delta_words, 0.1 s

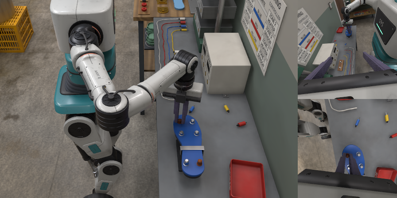R 114 858 805, 0 100 0, 97 0 -25, 14. L 24 595 1314, 24 66 -71, -97 11 -22, 128. Base. Camera 956, 0 69 73, 100 0 0

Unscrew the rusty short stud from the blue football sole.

R right 0 ccw 27 close 14 L right 0
